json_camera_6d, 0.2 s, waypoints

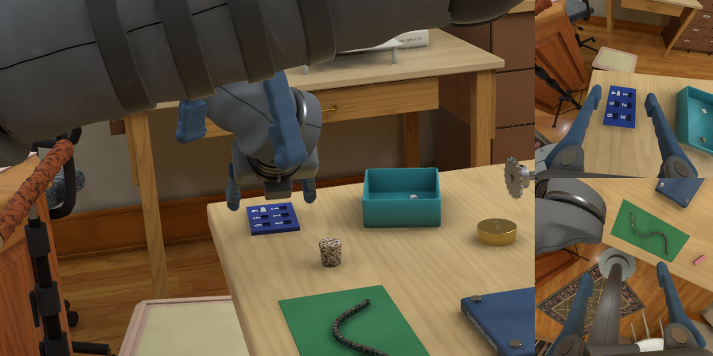R -28 -35 842, 7 94 34, 70 20 -69, 124. L 5 20 1194, -3 31 95, 99 -10 6, 87. Camera 468, -8 -94 -34
{"right": {"position": [-0.028, -0.035, 0.842], "rotation": [0.712, -0.290, 0.639, 0.698, 0.196, -0.689], "gripper": 0.124}, "left": {"position": [0.005, 0.020, 1.194], "rotation": [-0.111, -0.945, 0.308, 0.993, -0.097, 0.060], "gripper": 0.087}}

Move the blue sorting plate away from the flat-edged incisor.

{"right": {"position": [-0.028, -0.035, 0.842], "rotation": [0.712, -0.290, 0.639, 0.698, 0.196, -0.689], "gripper": 0.124}, "left": {"position": [0.006, 0.035, 1.200], "rotation": [-0.116, -0.944, 0.310, 0.993, -0.102, 0.061], "gripper": 0.075}}
